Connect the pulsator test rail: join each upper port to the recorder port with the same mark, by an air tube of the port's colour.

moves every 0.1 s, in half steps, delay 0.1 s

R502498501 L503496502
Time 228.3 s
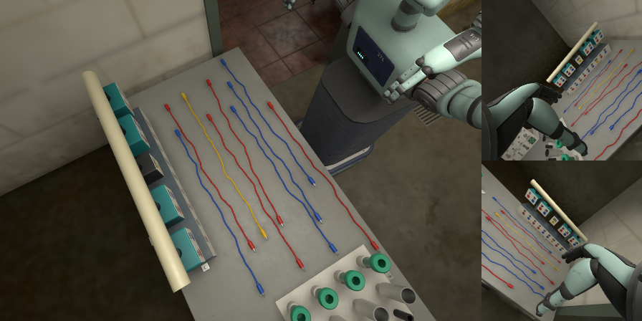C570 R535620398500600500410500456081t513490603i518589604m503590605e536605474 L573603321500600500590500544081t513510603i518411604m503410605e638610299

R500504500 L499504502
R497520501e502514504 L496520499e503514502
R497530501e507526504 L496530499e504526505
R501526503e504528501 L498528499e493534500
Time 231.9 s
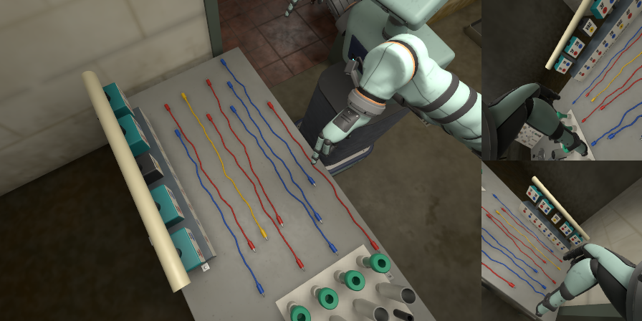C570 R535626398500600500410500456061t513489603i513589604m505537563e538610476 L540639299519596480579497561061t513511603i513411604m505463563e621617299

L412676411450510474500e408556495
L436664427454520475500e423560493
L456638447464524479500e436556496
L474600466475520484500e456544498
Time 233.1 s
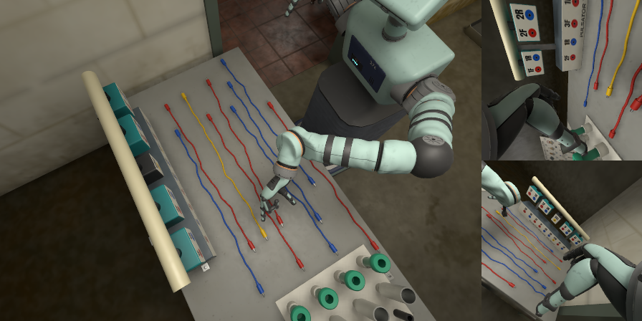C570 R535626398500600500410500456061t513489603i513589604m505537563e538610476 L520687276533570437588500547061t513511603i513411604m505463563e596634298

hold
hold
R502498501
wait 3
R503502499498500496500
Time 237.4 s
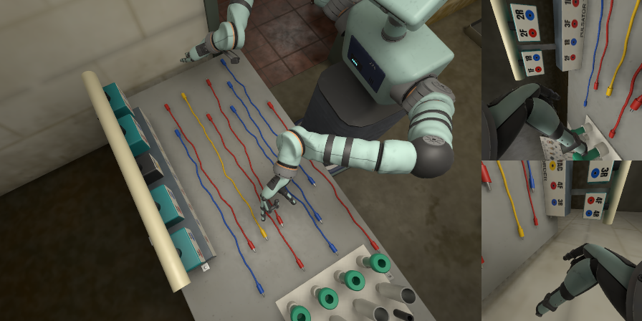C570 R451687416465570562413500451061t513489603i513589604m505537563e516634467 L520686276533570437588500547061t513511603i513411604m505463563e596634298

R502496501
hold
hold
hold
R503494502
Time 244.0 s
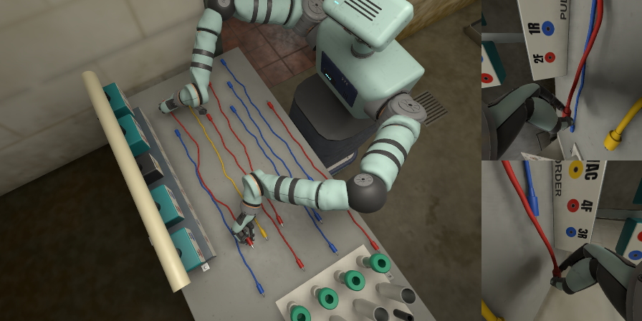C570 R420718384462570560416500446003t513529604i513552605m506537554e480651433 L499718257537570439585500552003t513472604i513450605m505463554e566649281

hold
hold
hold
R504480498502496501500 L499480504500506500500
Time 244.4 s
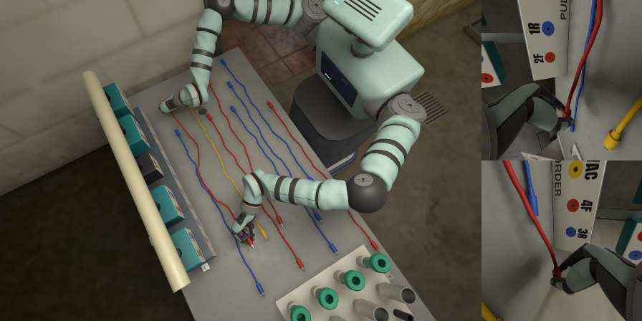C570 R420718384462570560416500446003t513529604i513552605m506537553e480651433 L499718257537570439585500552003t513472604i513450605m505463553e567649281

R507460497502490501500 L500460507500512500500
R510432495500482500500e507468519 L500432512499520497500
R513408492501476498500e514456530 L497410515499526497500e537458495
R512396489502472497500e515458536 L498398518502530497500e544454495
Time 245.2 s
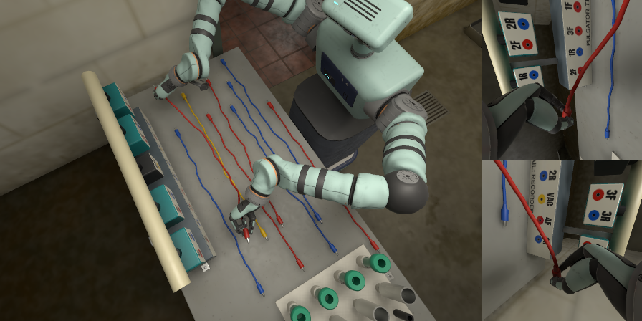C570 R423688380446569548436504423003t513529604i513552605m506537553e485637445 L496688262518569430598496521003t513472604i513450605m505463553e581635279

R527462465504466498500t501513495i502487495 L477462542501536496500t502482493i503517493
R531474460504466498500t501509497i502491497 L474474547502536497500t502481492i503518492
R533478457504466498500i501491497 L473478549502536497500t502482493i502519492
R534480455502464497500 L472480551501538496500t502480492i503521491
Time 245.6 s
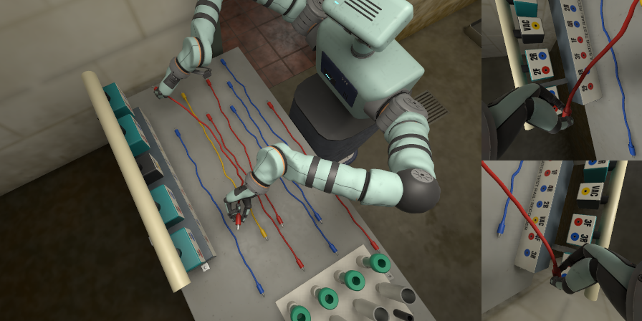C570 R428678372436569534458506409003t514529604i513552605m506538552e486634448 L491678271501569428600493494003t513471604i514450605m505462552e583633279

R533482457502464497500 L473482552502538497500t503478491i504522490
R532482459502464497500t501512496i502488496 L474482550502536497500
R533480457504464498500t501510497i502490497 L473482549502536497500t504477490i502523489e485498509
R533480457503466499500t501509497e499498483 L472482551502538497500i504522489e480502508
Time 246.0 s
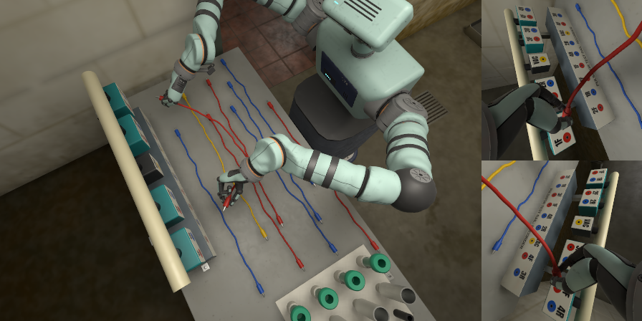C570 R434675361430570517485510402003t514529604i513552605m506538552e486634447 L483675282483570431594490466003t513471604i514450605m505462552e581633279

R532480459501466498500 L472480551501538496500
R532482459502464497500 L473480549501536496500
R531482456502464497500t501511497i501489497 L473480549501536498500
R530482458504466498500t501513495i502487495 L473482549502538497500
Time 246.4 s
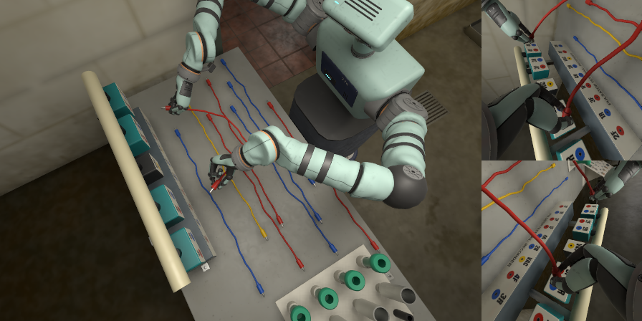C570 R441671351429570500512512401003t513529604i514552605m506538552e486634445 L476671294467572439580487441003t513471604i513450605m505462552e577633281

R530482458504466498500t501515495i502484494 L471482548501538496500
R530480458502466497500t502518493i503482493 L472482546502536497500
R529482464501468498500t502520492i503481492 L477482542501532498500
R522486474500476500500t502522490i504479490 L484486532501524498500
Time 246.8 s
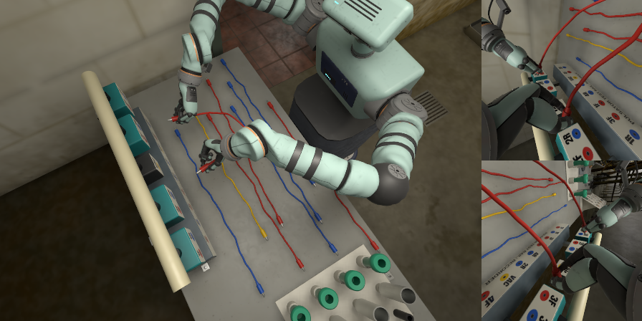C570 R448668340433572484538514408003t513529604i513551605m506538552e484636439 L469668305453574451560486421003t513471604i513450605m505462552e571637284

R513492484501486498500 L491490521500514500500
R507494493500494500500t502519492i503482492 L498494511500508500500
Rt502511496i502488496 L501496503500502500500
R503496502500500500500t501508497i501491497
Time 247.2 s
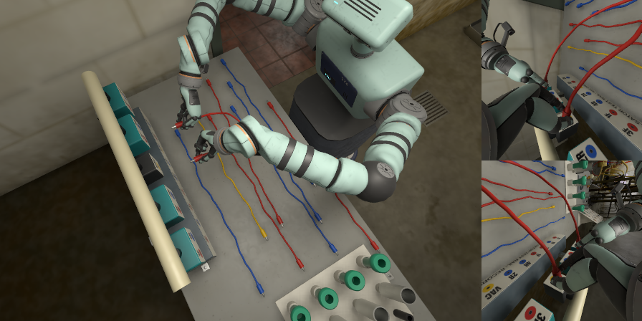C570 R451666336436573476549514414002t513530604i513551605m506538552e484638435 L465666310448574458549486414003t513471604i513450605m505462552e567639286

hold
hold
Rt501510497
hold
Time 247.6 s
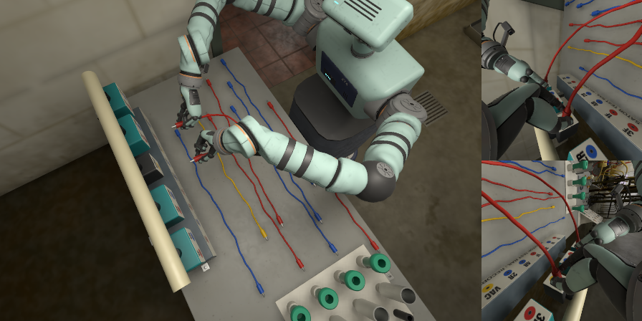C570 R451666336436573476549514414003t513529604i513551605m506538552e484638435 L465666310448574458549485414003t513471604i513450605m505462552e567639286

B500502500
B500510500
B500524500
R507496493502500501500 B500538499
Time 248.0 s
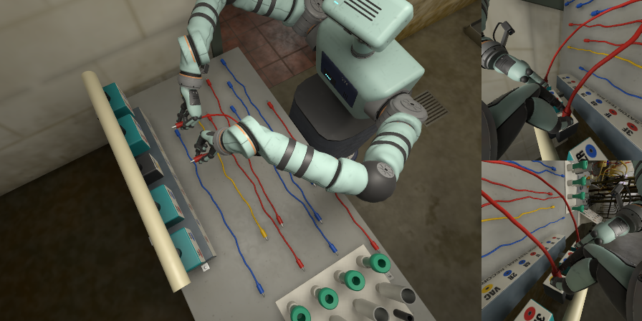C570 R451666335436573475549514414003t513529604i513551605m506538552e485638434 L466666309448574457549485414003t513471604i513450605m505462552e568639284

R512496486 B501549499
B501555499
B500557499
B500554499
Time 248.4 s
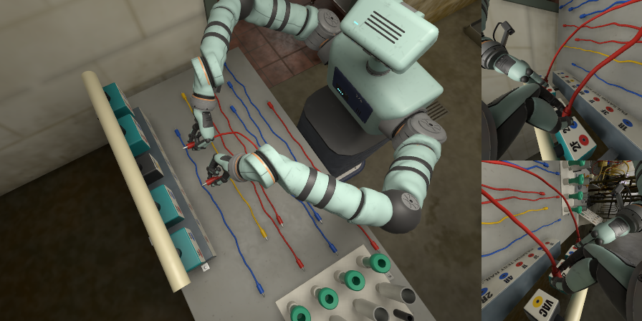C570 R462666316436573476549515414003t513529604i513551605m506538552e495638416 L476666290448574458549486414003t513471604i513450605m505462552e577639266

B501548500
B500537500
B500523500
hold
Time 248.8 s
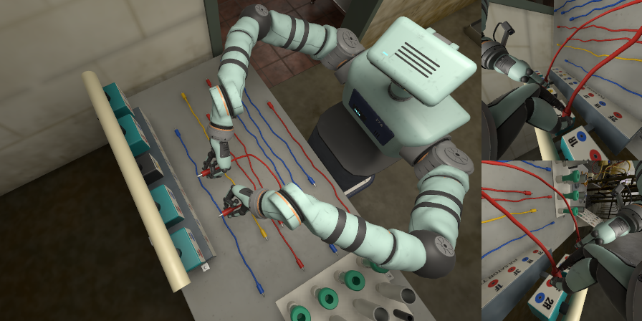C570 R472666298436573476548515414003t513529604i513551605m506538552e505638398 L487666271448574458549486414003t513471604i513450605m505462552e587639248

hold
hold
hold
hold
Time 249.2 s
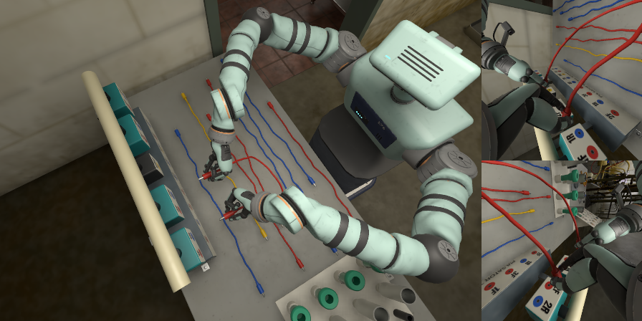C570 R472666298436573476548514414003t513529604i513551605m506538552e506638397 L486666272448574458548485414003t513471604i513450605m505462552e588639247

hold
hold
hold
hold
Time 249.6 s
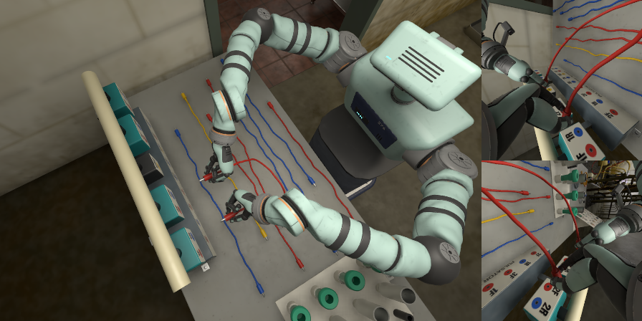C570 R473666296436573476548515414003t513529604i513551605m506538552e506638396 L487666270448574458549486414003t513471604i513450605m505462552e588639246

hold
hold
hold
hold
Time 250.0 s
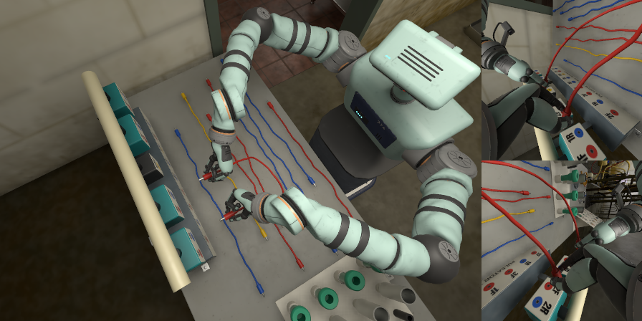C570 R472666297436573476548514414003t513529604i513551605m506538552e506638396 L487666271448574458549485414003t513471604i513450605m505462552e588639246

R502498501 L500512500
R500502500 L497530498
R498506499501500498500 L492554495
R496508499 L488576492
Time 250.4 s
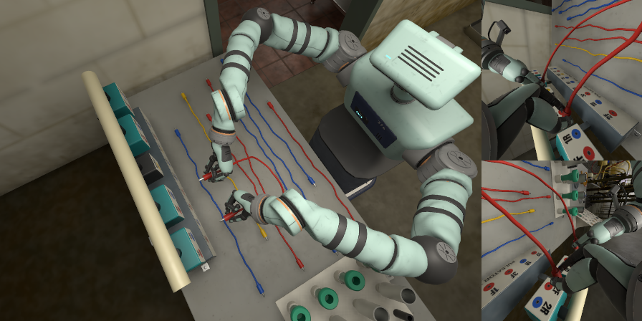C570 R472667297436573476549514414003t513529604i513551605m506538552e506639396 L486671270448574458549485414003t513471604i513450605m505462552e587642245

R494510498501500498500 L487588491
R493512496501500498500 L486590493e482544498
R496516488 L489588495500498500500
R500520481 L493586496
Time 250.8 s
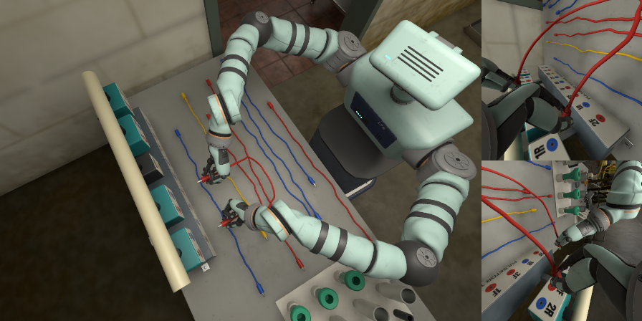C570 R470670296437574477549515414003t513529604i513551605m506538552e505641394 L482691268448574458549485414003t513471604i513450605m505462552e584651244

R499526476 L495586497
R496530469 L492582497
R489528469 L491568496
R481524474500500500500t501511497i502489497 L489552495
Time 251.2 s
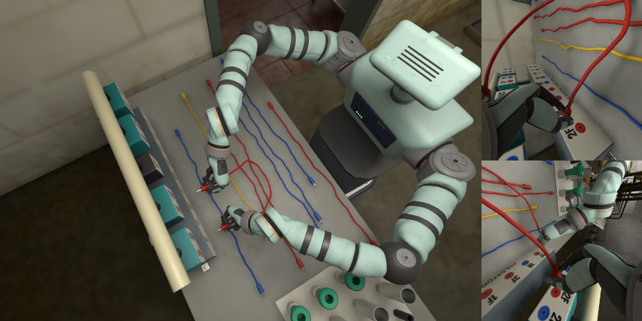C570 R469676290437574477549515414003t513529604i513551605m506538552e505644389 L480709267448574458549485414003t513471604i513450605m505462552e582659244

R475518476 L486534496
R472514481t501513496i502487496 L486520493
R479508489t502516494i503485494 L491510496t503483494i503516494
R489504495t502518493i503482493 L496502499t503490497i502509497
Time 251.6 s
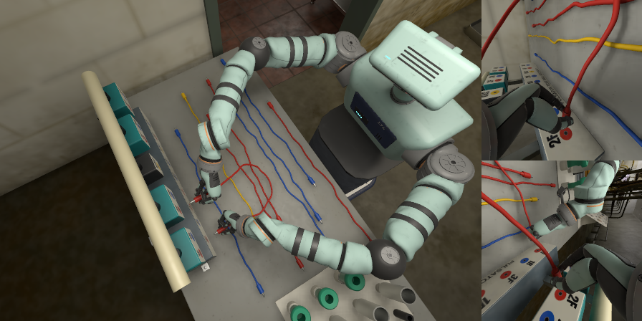C570 R463681284437575477549515414003t513529604i513551605m506538552e505649381 L477718265448575458549485414003t513471604i513450605m505462552e579666246

R497500498t502516494i502484494 L500498500
Rt501509497i500491497 Li501510497
R503496502 Lt501489497
hold
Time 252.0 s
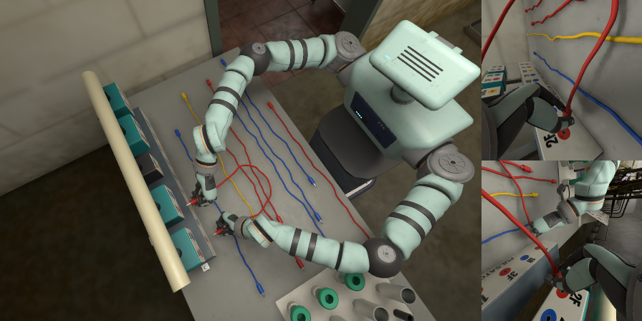C570 R461682283437574477549515414003t512529604i513551605m506538552e505650379 L476719265448574458549485414004t515472604i514450605m505462552e578667246

Rt502510497
hold
hold
hold
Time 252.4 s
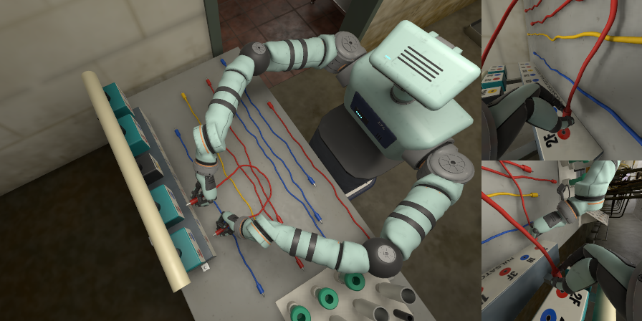C570 R461682283437574477549515414003t512529604i513551605m506538552e505650379 L476719265448574458549485414004t514472605i513449606m505462552e578667246

hold
R495496497 L497496498
R488496490 L488494492
R486498488t502511496i502490496 L486496488
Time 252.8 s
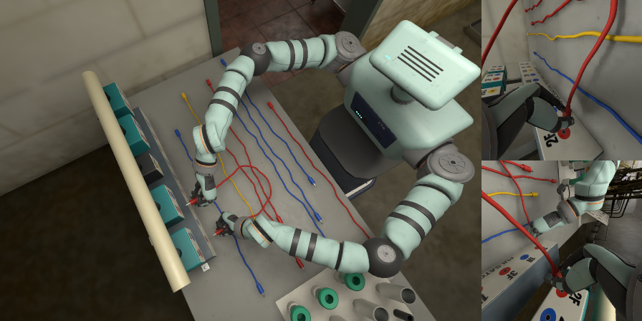C570 R461682283437574477549515414003t513529604i513551605m506538552e505651378 L475719265448574458549485414004t514472605i513449606m505462552e578668247

R487498491t502514495i502487495 L488498492
R490496493t502512496i502489496 L490496493t500488496i502512496
R495496497t501510497i501491497 L492494495
R498492499t502510497 L497494498
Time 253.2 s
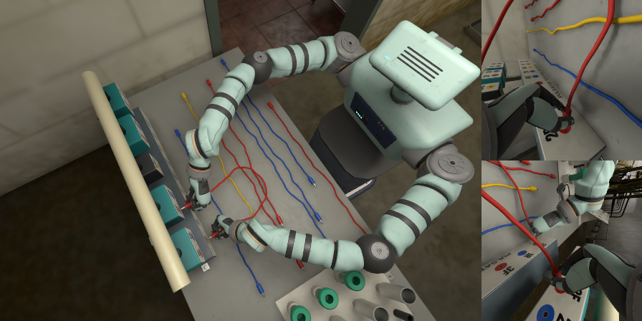C570 R457682280437574477549514414003t513529604i513551605m506538552e506653373 L472719262448575458549485414003t514472605i513449606m505462552e576670249

R500488500 L498492499
R500488500 Lt501487496i502514495
Rt501512496i502489496 Lt501485495i503516494
Rt501515495i502486495 Lt501483493i503518492
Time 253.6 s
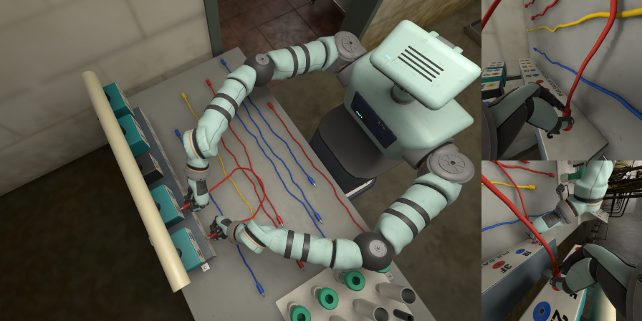C570 R456680280437574477549515414003t514529604i513551605m506538552e507653371 L471718262448574458549485414003t514472604i513449605m505462552e575670250

Rt501517494i503484494 Lt502481492i504520491
Rt501520492i503482493 Lt502478491i504522490
Rt502521491i504480491 Lt502477490
Rt502522490i504479490
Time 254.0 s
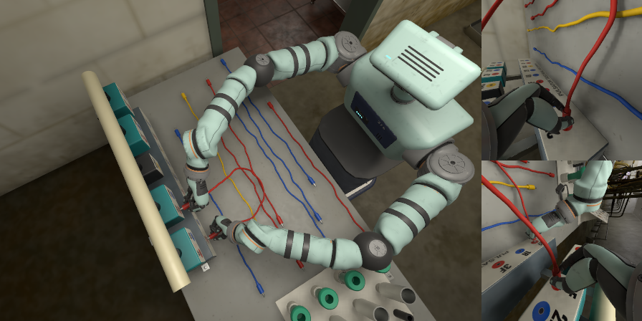C570 R456680280437574477549515414003t513529604i513551605m506538552e507653371 L471718262448574458549485414003t514471604i513450605m505462552e575670250

R498498499i504479491 L499498497
R494498498 L496498495
R492500497 L493498493
R489502498 L493500493
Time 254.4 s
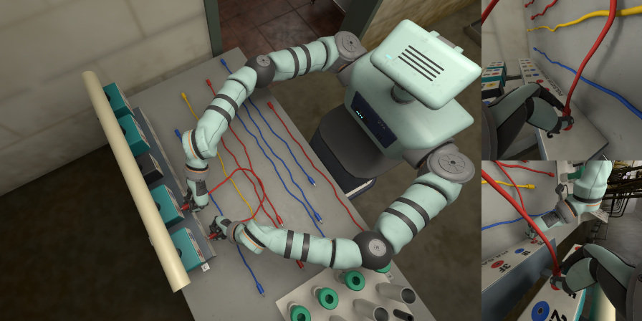C570 R456680279437574477549514414002t514530604i513551605m506538552e508653370 L470718261448574458549485414002t514471604i513450605m505462552e574671250

hold
R493502500t499521491i504478490 L496502495t500478490i504523489
L498498496
hold
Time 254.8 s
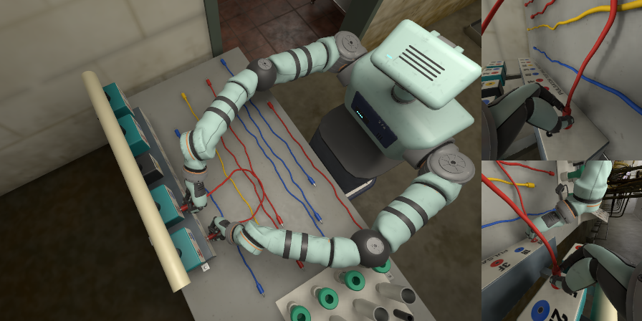C570 R455681279437574477549515414002t515530604i513551605m506538552e508654368 L469718261448574458549485414002t515471604i514450605m505462552e574672251

hold
hold
hold
hold
R499498502t499515494i503484494 L500498500t500484494i501517493
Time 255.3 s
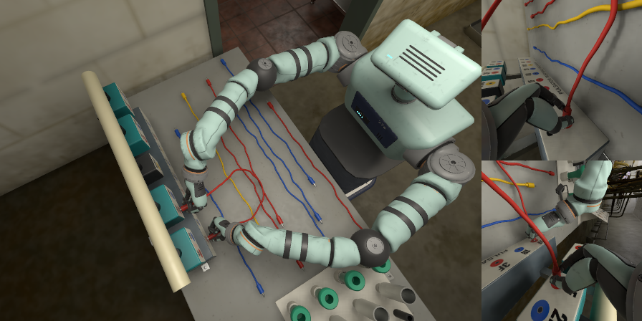C570 R455681279437574477549515414002t515530604i513551605m506538552e509654368 L469718261448574458549485414002t515471604i515450605m505462552e574672251

R502496501t500504499i501495499 L503498502t500495499i500505499
Rt500499500i500501500 L503496502t500501500i500499500e498494503
R505498503t500499500i499501500 L503496502i501499500
R514498507498500503500t499499500i499502500 L513496506496500502500t500501500i501498500
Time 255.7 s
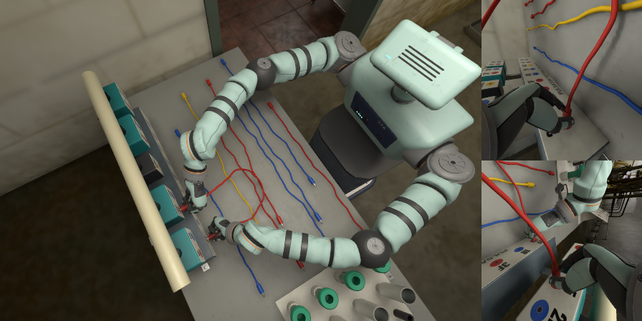C570 R455680279437574477549515414005t515528604i514553605m506538552e508653368 L469718261448574458549485414005t515473604i514449606m505462552e574671251

R523498513498500506500t500499500e487492530 L523498513495502504500t500502500i501498500
R527498518498498506500e490486534 L525496516497502505500t500502500i501498500
R527498518497498505500t498499500i500498500m500499510e490490529 L526498515497502505500t498500500i498503500m500501510
R518498512i500496500e495500516 L518498509t499494499i499506499
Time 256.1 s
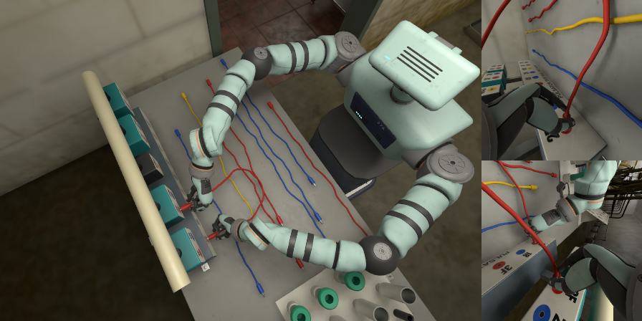C570 R459681281434571475549515414007t515527604i513554605m506538552e506650375 L473718263446571456549484414008t514475604i515446606m505462552e577668248

L508498505t500485496i500515495m500501506
Rt500505499i501496499 Lt499499500i499502500m500500503
Rt501515495i502488495m500500499 L502498501t500499500i500502500
R500496500t500502500i500499500m500500501 L500496500t501491497i502510496m500500499
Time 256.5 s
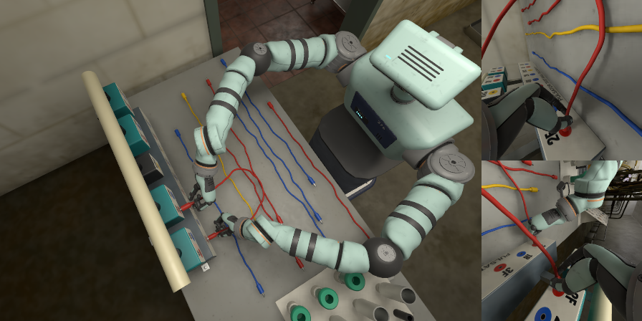C570 R460681282434571475549515414002t513528604i513549605m506537562e505650378 L475719264445571456549484414000t513470604i513452605m505464561e578667247

R497494498t500505498i501494498m500500499 L497494498t502480492i504520490m500500497
R495496497t501513495i503486495m500500497 L495496497t502479491i504521490
R494498498t502520491i504479490m500500497 L496498495m500500497
R489500498m500500497 L493500493m500500497
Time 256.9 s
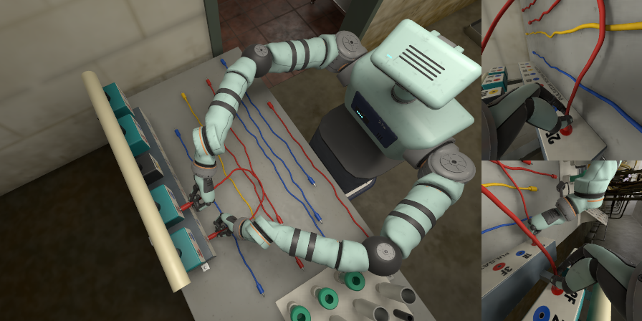C570 R459681281434571475549515414000t515531603i516547604m506537559e506650377 L474718263445571456548484414000t513469603i514454605m505464558e578668247

R486502496m500500497 L488502490t502479491i504521489
R484502495 L486502488m500500497
R481504492m500500497 L484504487
R478508493 L483506486m500500498
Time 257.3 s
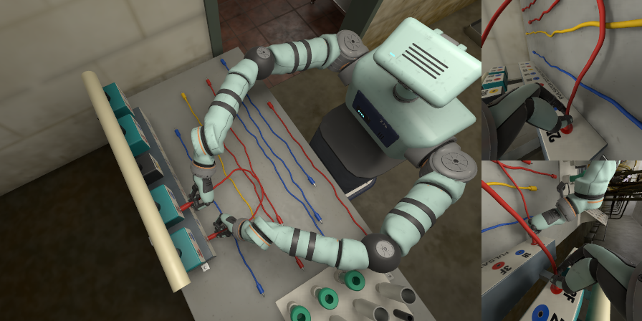C570 R459680281434571475549515414000t515531603i514547604m506537557e506652375 L474718263445571456548484414000t514469603i514454604m505463556e577669248

R477508495m500500498 L482506484
R477508495 Lm500499498
Rm500500498
L489504488
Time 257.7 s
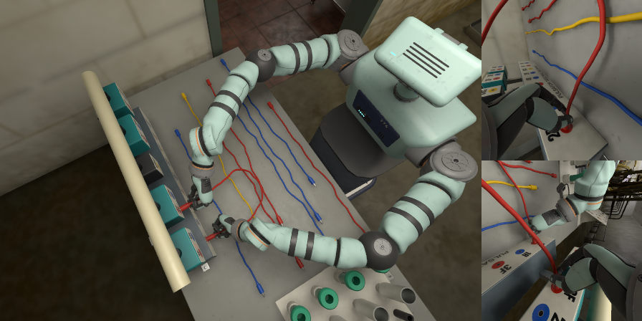C570 R458680281434571475549515414000t516532603i514547604m506537554e506653373 L473718263445571456548484414000t514469603i514454604m505463553e576670249

hold
hold
R478504493
R477504492
R479508491
